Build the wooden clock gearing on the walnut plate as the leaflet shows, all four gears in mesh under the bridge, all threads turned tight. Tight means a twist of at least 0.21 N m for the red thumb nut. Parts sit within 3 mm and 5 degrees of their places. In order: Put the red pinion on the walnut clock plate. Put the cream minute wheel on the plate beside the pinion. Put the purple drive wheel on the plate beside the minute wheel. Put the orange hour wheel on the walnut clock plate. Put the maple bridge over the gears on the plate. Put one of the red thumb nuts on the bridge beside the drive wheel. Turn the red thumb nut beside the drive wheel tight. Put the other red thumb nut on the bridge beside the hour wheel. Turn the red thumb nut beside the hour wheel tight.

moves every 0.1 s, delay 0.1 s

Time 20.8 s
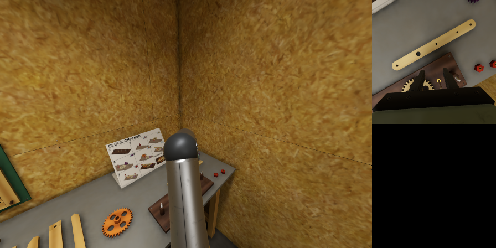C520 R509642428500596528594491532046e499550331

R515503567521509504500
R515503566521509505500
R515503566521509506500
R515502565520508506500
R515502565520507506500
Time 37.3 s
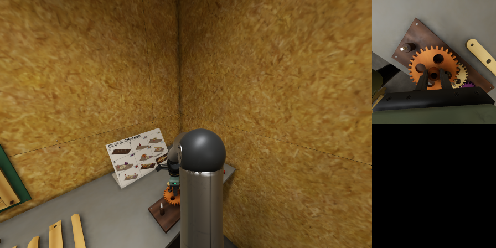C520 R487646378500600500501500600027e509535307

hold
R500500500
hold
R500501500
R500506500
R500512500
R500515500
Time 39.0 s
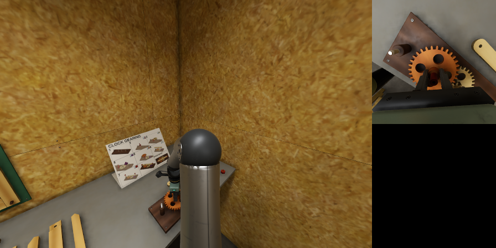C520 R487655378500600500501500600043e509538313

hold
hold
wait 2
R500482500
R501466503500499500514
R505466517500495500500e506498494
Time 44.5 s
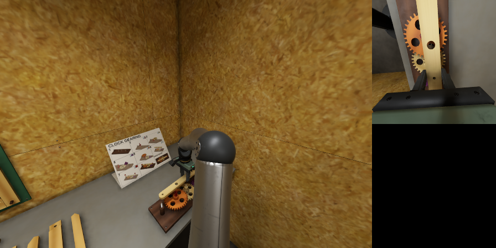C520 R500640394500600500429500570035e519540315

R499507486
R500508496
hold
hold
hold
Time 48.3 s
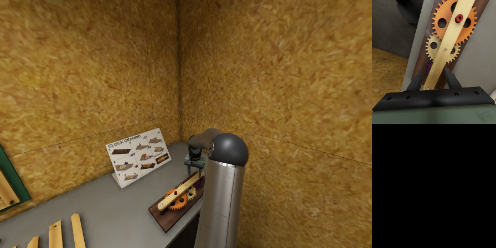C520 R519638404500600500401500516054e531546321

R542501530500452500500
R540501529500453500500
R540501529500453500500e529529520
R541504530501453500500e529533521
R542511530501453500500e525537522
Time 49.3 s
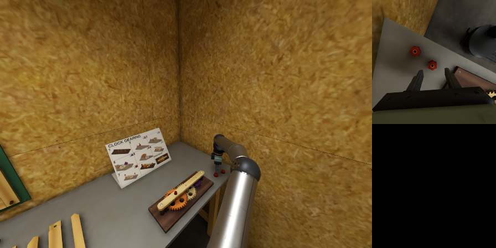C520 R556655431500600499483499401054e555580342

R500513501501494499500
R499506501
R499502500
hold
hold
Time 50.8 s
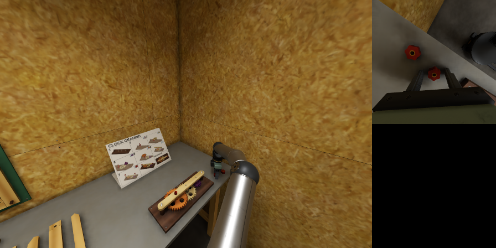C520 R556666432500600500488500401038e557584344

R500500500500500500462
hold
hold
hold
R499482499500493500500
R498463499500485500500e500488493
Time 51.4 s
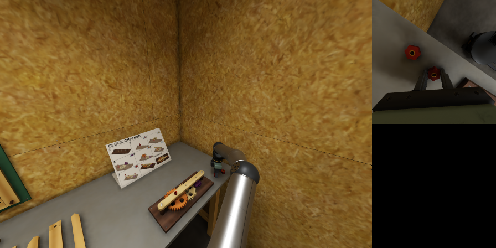C520 R556666432500600500490500401031e556583344

R494450496500474500500e500484491
R488447494500463500500
R475452489500457500500
R463464484500455500500
R455482480499457500500e498482486
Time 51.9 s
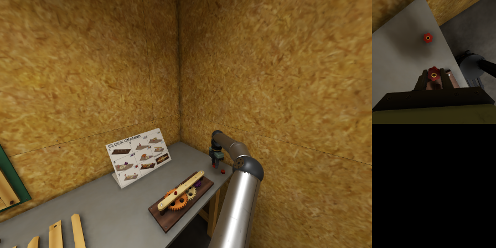C520 R547640428500600500551500414031e555572337

R454497479499462500500e501488489
R463508483500472500500e501493493
R474512488500483501500
R487513494500491501500
R495511498
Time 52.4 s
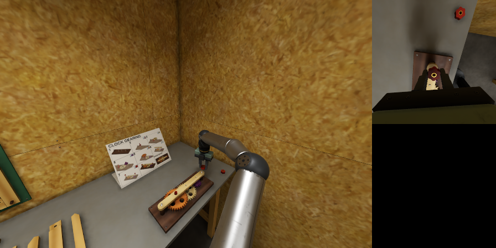C520 R528641419500600500588500452031e555568334

R499507500
R500503500500500500500
hold
hold
R500503500
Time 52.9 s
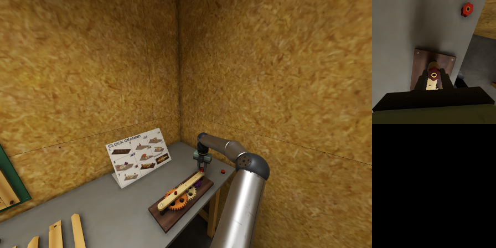C520 R528643419500600500589500454031e555569334

R500506500
R500508500
R500507500
R500504500
hold
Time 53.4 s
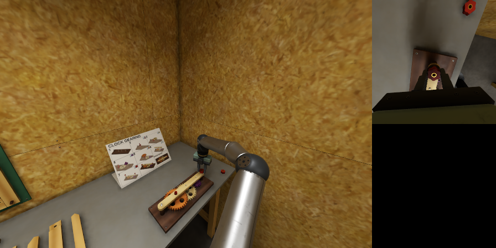C520 R528646419500600500589500454031e556570334

R501501500
hold
R501501500500504500505
R501501500500525500500
R500500500500547500500e490491499
R500500500500557500500
R500500500500559500500
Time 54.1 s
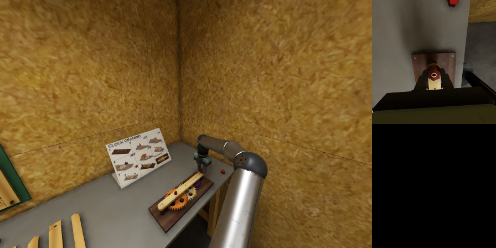C520 R528646419500600500557500418031e552566334

R500500500499558500500
R500500500500558500500e486490500
R500500500500558500500
R500500500500559500500
R500500500499559500500
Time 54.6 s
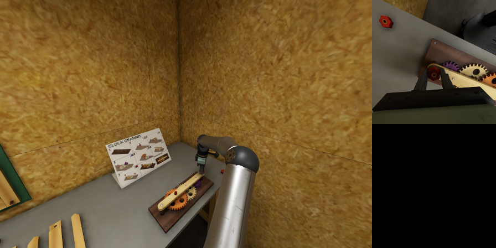C520 R528647419500600500451500413031e543560334

R500500500499558500500e486494500
R500500500500558500500
R500500500500558500500
R500500500500558500500
R500500500500559500500e486495501
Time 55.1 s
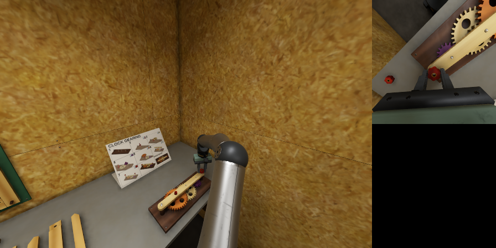C520 R528646419500600500400500506031e534556334

R500500500500559500500
R500500500500558500500
R500500500500558500500
R500500500500559500500e486498502
R500501500500558500500
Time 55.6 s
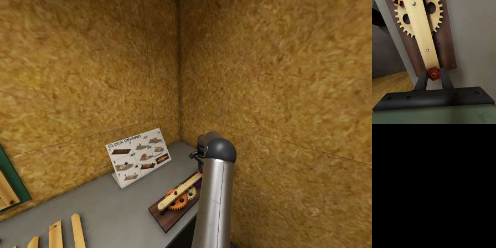C520 R528646419500600500462500592031e526554335

R500501500500558500500
R500501500500559500500
R500501500500559500500e487500502
R500501500500558500500
R500501500500551500510
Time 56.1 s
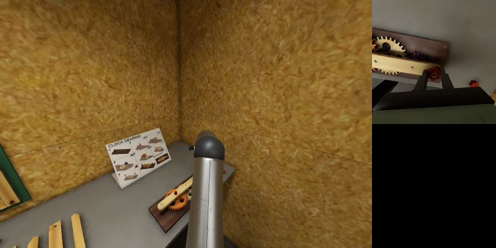C520 R528646419500600500567500574031e517553335

R500501500500509500507
R500500500500465500500e511500499
R500499500500445500500
R500499500500441500500
R500500500500441500500
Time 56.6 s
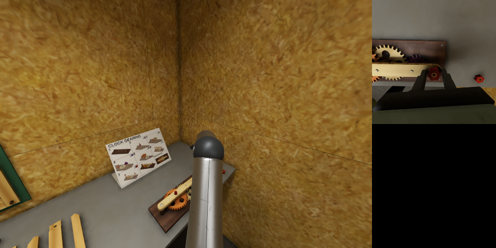C520 R527646419500600500543500590038e521554335

R501500500500442500500e517502499
R500500500500442500500
R500500500500441500500
R499500500500441500500
R500500500500442500500e517505499
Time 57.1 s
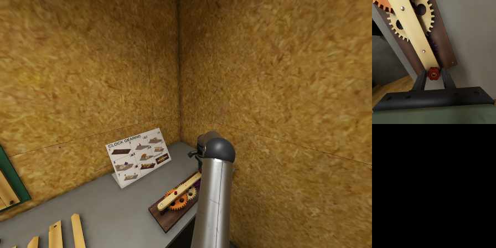C520 R527647419500600500437500577038e529555334

R500500500500442500500
R501500500500442500500
R500500500500442500500e517506500
R500500500500441500500
R500500500500441500500
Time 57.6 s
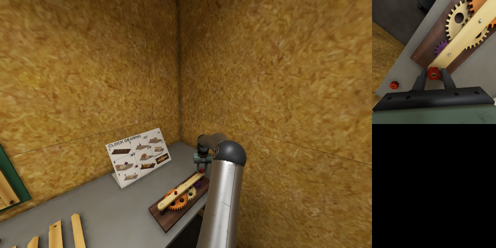C520 R528646419500600500403500477038e538558334

R499500500500441500500e516508500
R500500500500442500500
R501500500500442500500
R500500500500442500500e517510500
R500500500500441500500
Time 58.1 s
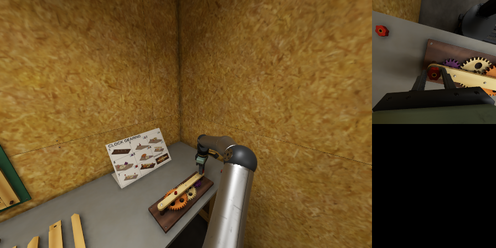C520 R528646419500600500478500402038e547563334

R500500500500441500500
R500500500500442500500e516512501
R500500500500442500500
R500500500501446500500
R500500500501466500500
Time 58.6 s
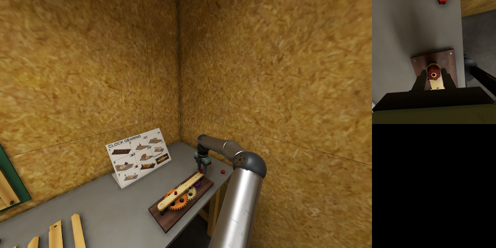C520 R528646419500600500578500437038e555569334

R501500500500488500500
hold
R499500500
R500500500500505500488
R500500500500525500500e496497500
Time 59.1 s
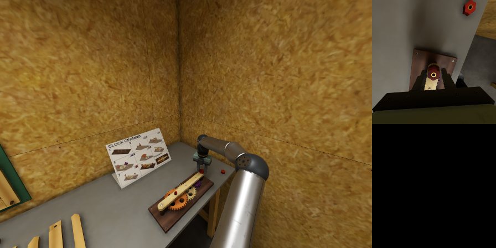C520 R528647419500600500588500453034e555569335

R500500500500547500500
R500500500500557500500
R500500500500559500500
R500500500500559500500e486490499
R500500500500558500500
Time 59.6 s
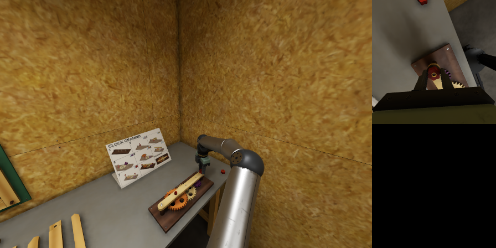C520 R528646419500600500515500401031e548564334

R500500500500558500500
R500500500500559500500
R500500500500559500500e486492500
R500501500500558500500
R500501500500558500500
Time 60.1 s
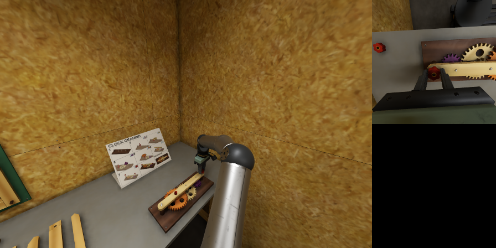C520 R528646419500600500418500443031e540558334

R500501500500558500500
R500501500500558500500e486495501
R500501500500559500500
R500501500500559500500
R500501500500559500500
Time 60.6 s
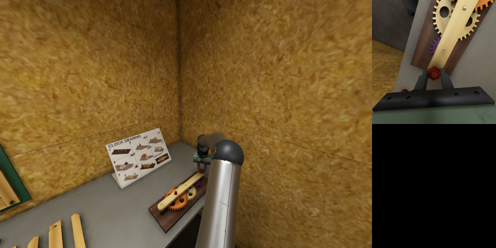C520 R528646419500600500413500549031e530555334

R500501500500559500500e487498502
R500501500500558500500
R500501500500558500500
R500501500500559500500
R500501500500559500500
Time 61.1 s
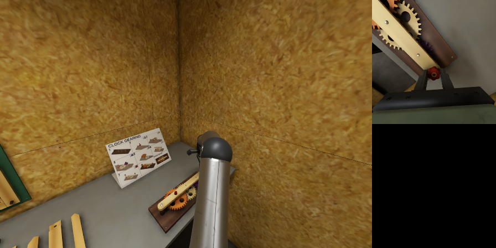C520 R528646419500600500506500600031e522554335

R500501500500558500500e488499502
R500501500500558500500
R500501500500550500510
R500501500500509500507
R500501500500465500500
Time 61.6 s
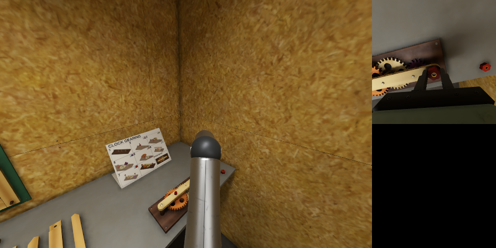C520 R528647419500600500586500552041e517554336

R501500500500445500500e516501498
R500499500500441500500
R500499500500441500500
R499500500500441500500
R500501500500442500500e517503499
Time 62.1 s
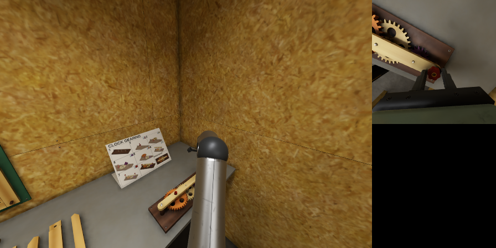C520 R528646419500600500499500600038e524554335

R501500500500442500500
R500500500500442500500
R499500500500441500500
R500500500500442500500e518505499
R501500500500442500500
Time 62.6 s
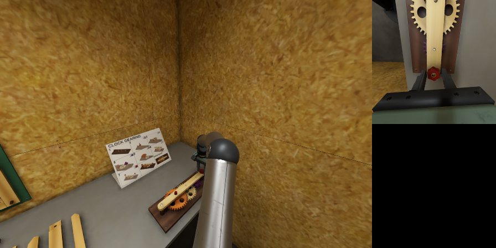C520 R528647419500600500410500543038e533556334

R501500500500441500500
R499500500500441500500
R500500500500442500500e517508500
R500500500500442500500
R500500500500442500500
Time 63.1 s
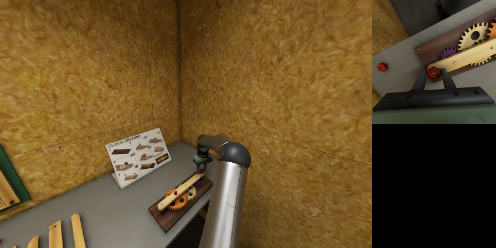C520 R528647419500600500422500437038e542559334

R499500500500441500500e517510501
R500500500500441500500
R501500500500442500500
R500500500500442500500e516512501
R500501500500442500500
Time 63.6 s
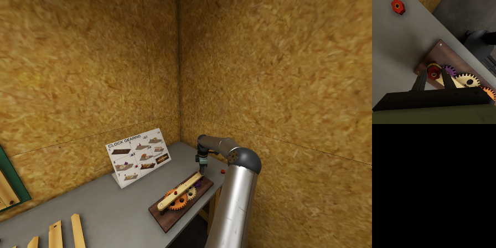C520 R528646419500600500523500403038e551565334

R500501500500442500500
R500500500501445500500e514512501
R501500500501466500500
R500500500500489500500
hold
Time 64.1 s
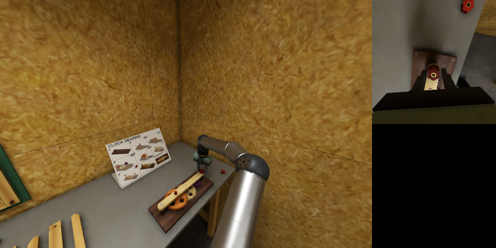C520 R528647419500600500589500454038e556570335

R500500500
R501500500500500500500
R500500500
R500500500500514500488
R500500500500537500500
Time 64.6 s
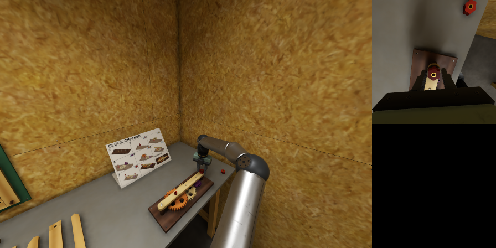C520 R528647419500600500584500447031e555569335

R500500500500553500500e488489499
R500500500500558500500
R500500500500559500500
R500500500500559500500e485489499
R500500500500558500500
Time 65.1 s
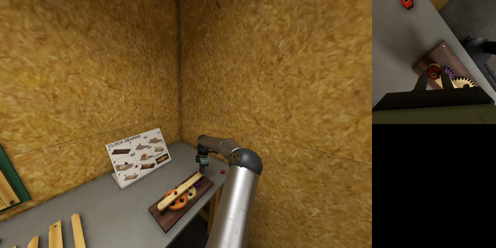C520 R528647419500600500493500400031e548563334

R500500500500558500500
R500500500500558500500e485492500
R500500500500559500500
R500500500500559500500
R500500500500558500500
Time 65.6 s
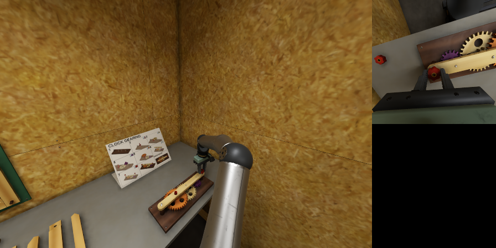C520 R528646419500600500407500463031e538558334

R500500500500558500500e486495502
R500500500500559500500
R500500500500559500500
R500500500500558500500
R500500500500558500500e487497502
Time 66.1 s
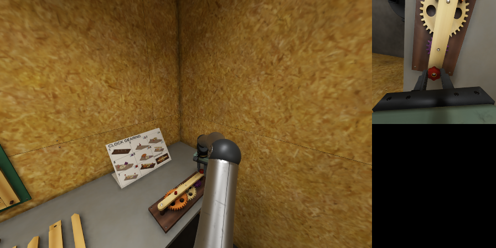C520 R528647419500600500426500567031e529555334

R500500500500558500500
R500500500500558500500
R500500500500559500500
R500500500500559500500
R500500500500558500500e488499501
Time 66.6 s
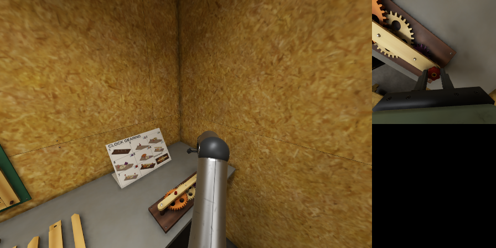C520 R528647419500600500528500596031e521554335

R500500500500558500500
R500500500500558500500
R500500500500532500510
R500500500500485500507
R500500500500452500500e514500498
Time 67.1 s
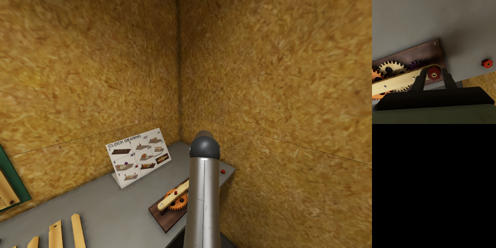C520 R528647419500600500577500564041e517554336

R500500500500442500500
R501500500500441500500
R500501500500441500500
R500500500500442500500e517502498
R500500500500442500500
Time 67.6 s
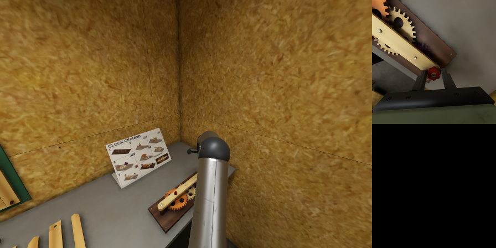C520 R527647419500600500477500597038e526554335

R501500500500442500500
R500500500500442500500
R500500500500441500500e517505498
R500500500500441500500
R500500500500442500500
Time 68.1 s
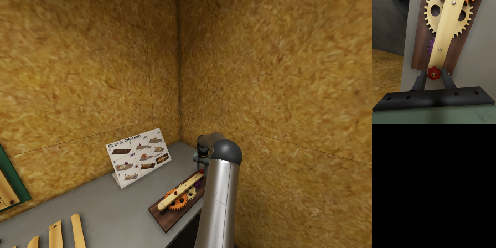C520 R528647419500600500402500521038e534556334

R499500500500442500500e517506500
R500500500500442500500
R501501500500442500500
R500500500500441500500
R500500500500442500500e517510500
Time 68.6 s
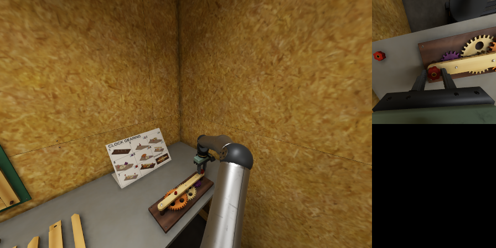C520 R528647419500600500439500421038e543560334

R500500500500442500500
R500500500500442500500
R500500500500442500500e517511501
R500501500500441500500
R500500500500441500500
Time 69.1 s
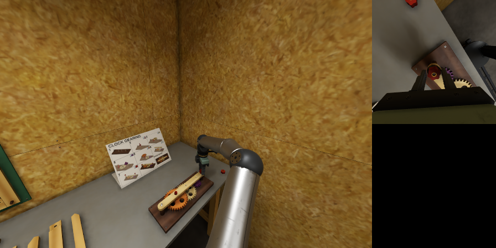C520 R528647419500600500544500410038e552566334

R499500500500442500500e514513500
R500500500500455500500
R501500500500479500500
hold
hold
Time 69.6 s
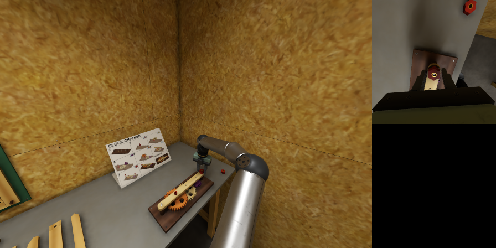C520 R528647419500600500589500454038e556570335

R500501500500500500500
hold
R500500500
R500500500500514500488
R500500500500537500500
R499499500500553500500e489489498
R500499500500558500500
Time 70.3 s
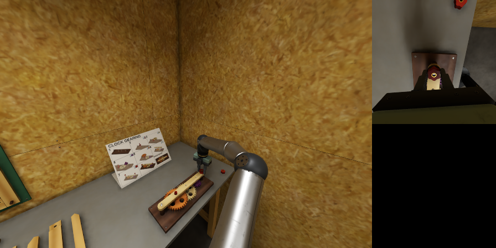C520 R528647419500600500566500425032e553567334

R500499500500559500500
R499499500500559500500
R499499500500559500500e485490499
R499500500500558500500
R499500500500558500500
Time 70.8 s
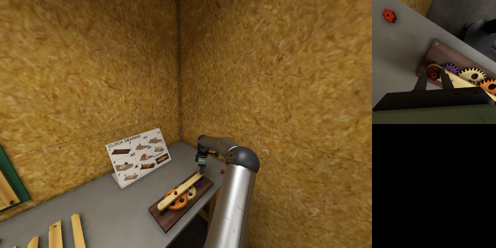C520 R528647419500600500461500408032e544561334

R499500500500559500500
R500500500500558500500e485493501
R500500500500558500500
R500500500500559500500
R500500500500559500500e486496501
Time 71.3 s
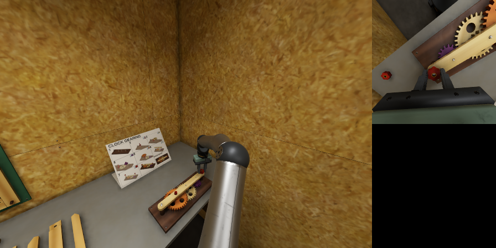C520 R528647419500600500400500495032e535557334

R500500500500559500500
R500500500500558500500
R500500500500558500500
R500500500500558500500e487497502
R500500500500558500500
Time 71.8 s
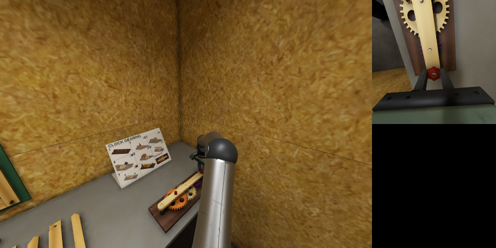C520 R528647419500600500452500588032e527554335

R500500500500558500500
R500500500500559500500
R500500500500559500500
R500500500500559500500e488500502
R500500500500558500500
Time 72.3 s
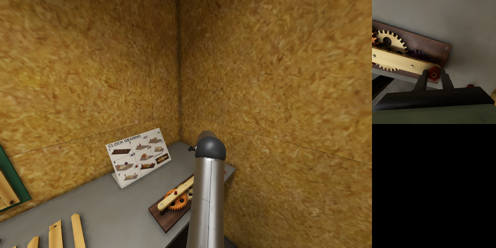C520 R528647419500600500558500581032e518554336

R500500500500532500510
R500500499500486500506
R501500499500455500500
R500500500500446500500
R499500501500445500500e516502499
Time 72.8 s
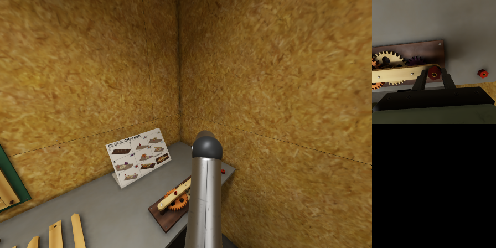C520 R528647419500600500555500583038e520554335

R500500500500445500500
R501500500500445500500
R500500500500444500500
R500500500500445500500e516503499
R500500500500445500500
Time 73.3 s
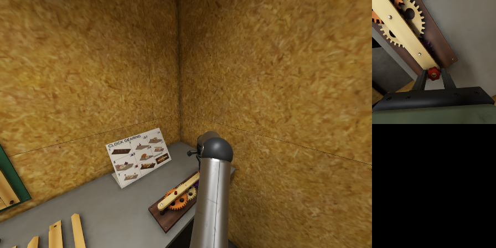C520 R528647419500600500454500589038e528555334

R500500500500445500500
R500500500500445500500
R500500500500445500500e517505500
R500500500500445500500
R500500500500445500500
